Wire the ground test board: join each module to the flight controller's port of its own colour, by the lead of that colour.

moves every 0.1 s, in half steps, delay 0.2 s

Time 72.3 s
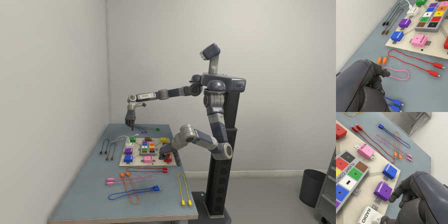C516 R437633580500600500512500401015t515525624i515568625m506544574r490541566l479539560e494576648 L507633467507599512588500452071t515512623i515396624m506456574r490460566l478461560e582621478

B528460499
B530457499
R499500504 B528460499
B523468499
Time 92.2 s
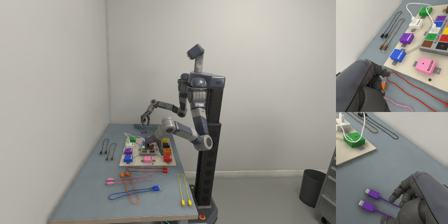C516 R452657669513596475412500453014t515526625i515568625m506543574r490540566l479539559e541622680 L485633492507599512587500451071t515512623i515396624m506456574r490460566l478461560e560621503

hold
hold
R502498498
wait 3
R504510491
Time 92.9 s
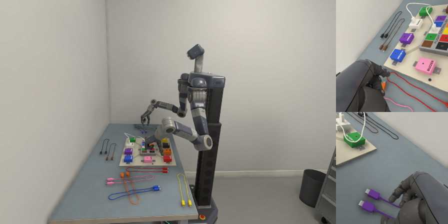C516 R452657669513596476412500453014t515526625i515568625m506543574r490540566l479539559e541622680 L485633492507599512587500451071t515512623i515396624m506456574r490460566l478461560e560621503

R509522479
R510530474500498500500
R510536474
R509540477
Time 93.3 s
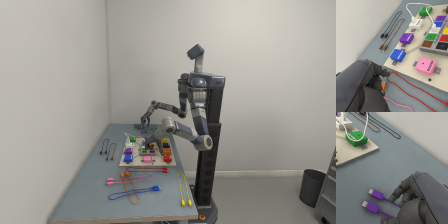C516 R453660666513596476412500453014t515526625i515568625m506543574r490540566l479539559e542623678 L485633492507599512587500451071t515512623i515396624m506456574r490460566l478461560e560621503

R507540485e506508481
R504532493
R502524498
R502512500
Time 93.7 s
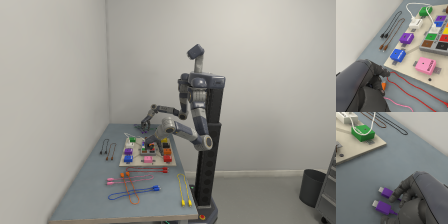C516 R454669661513596476412500452014t515526625i515568625m506543574r490540566l479539559e544626672 L485633492507599512587500451071t515512623i515396624m506456574r490460566l478461560e560621503

hold
hold
Rt500505500i500496500
hold
Rt500506500i500496500
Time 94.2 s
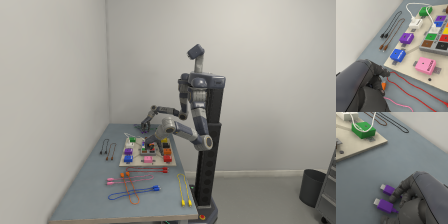C516 R454671661513596476412500453014t515526625i515568625m506543574r490540566l479539559e544626671 L485633492507599512587500451071t515512623i515396624m506456574r490460566l478461560e560621503

Rt499507499i500495500
Rt499507499i500495500
Rt499508499i500495500
Ri500495500
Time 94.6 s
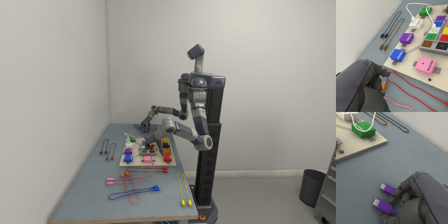C516 R455670662513596476412500453010t516528625i515563625m506543574r490540566l479539559e544626671 L485633492507599512587500451071t515512623i515396624m506456574r490460566l478461560e560621503

Rt500505499i501497499
Rt500509497i501492497m500500498r500500499l500500499
R502506498t501515495i502487495m500500497r500500497l500500497
R502502498t501516495i502486495
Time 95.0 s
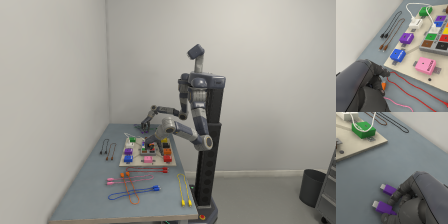C516 R455670661513596476412500453006t516530625i515560626m506543574r490540566l479539559e544626671 L485633492507599512587500451071t515512623i515396624m506456574r490460566l478461560e560621503

R502484498t501516495m500500497r500500497
R500458500m500500497r500500497l501501498
R498422508499500504500t501511497i502491497m500500497l501501498
R497394512499500506500t501507498i501494498m500500497r500500497l501501498e496482538
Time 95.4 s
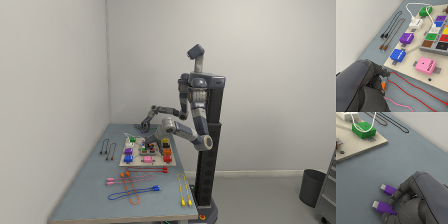C516 R455669661513596476412500452005t515531624i516559625m506544572r490540563l479539557e544626671 L485633492507599512587500451071t515512623i515396624m506456574r490460566l478461560e560621503

R495380515498502510500t501508498i501493498m500500497l500500498e491476549
R491374521497504514500t501509498i501491498m500500497r500501498l500500498e489474551
R488372526496504518500t501511497i502490497m500500497r500501498l500500498
R487372530495504521500t501512497i502488496m500500497
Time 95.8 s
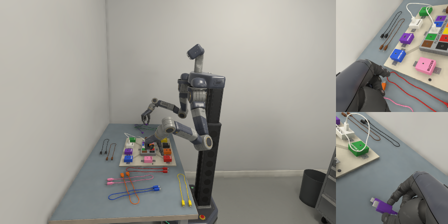C516 R453648663508597476412496453005t516531624i516560625m506544568r490540559l479540554e543623678 L485633492507599512587500451071t515512623i515396624m506456574r490460566l478461560e560621503

R487374530497504524500t501514496i502487495m500500497r499501498l500501498
R490374528496504526500t502515496i502486495m500501498e488466544
R492372525496504528500r499501499e490464545
R495370521496504528500r500502499e487462542
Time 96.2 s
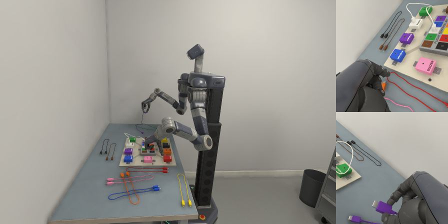C516 R450620670493596474412481456005t516531625i516559625m506544564r490541557l479541552e540617689 L485633492507599512587500451071t515512623i515396624m506456574r490460566l478461560e560621503

R497370516495504523500t501515495e480456545
R497370512495504521500e475448548
R498370508498502518500e471440549
R501368504498502516500e469428548
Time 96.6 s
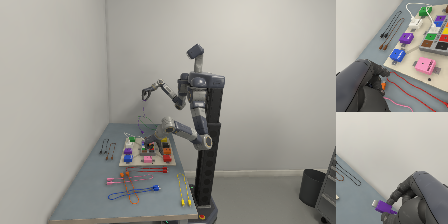C516 R448595674475593472416465459005t516532625i516559625m506545563r490542556l478541551e536607699 L485633492507599512587500451071t515512623i515396624m506456574r490460566l478461560e560621503

R502368502497502512500e467420546
R502370500498500510500e466412542
R502374500e467406536
R504382499499500504500e468410526
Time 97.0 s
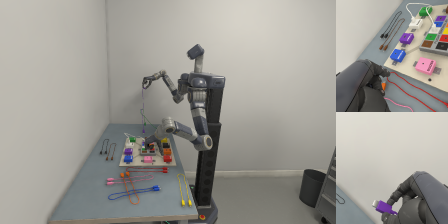C516 R447562675462588471420453461005t516532624i516559625m506545563r490543556l478541551e530592710 L485633492507599512587500451071t515512623i515396624m506456574r490460566l478461560e560621503

R504404499e478422518
R502432498
R502464500500500502500
hold
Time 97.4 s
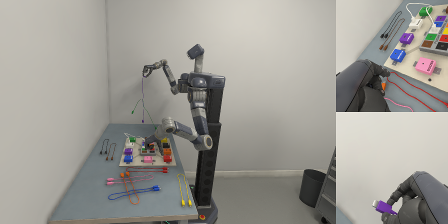C516 R447536675460587471422451461005t516532624i516559625m506545563r490543556l478541551e523571716 L485633492507599512587500451071t515512623i515396624m506456574r490460566l478461560e560621503

hold
hold
hold
hold
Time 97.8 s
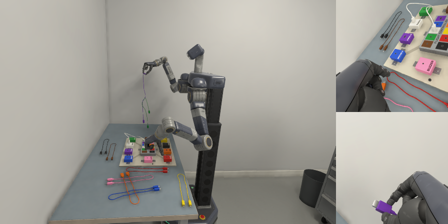C516 R447532675459586470422450461005t516532624i516559625m506545563r490543556l478541551e522568716 L485633492507599512587500451071t515512623i515396624m506456574r490460566l478461560e560621503

R504500499
hold
Rt502515496
hold
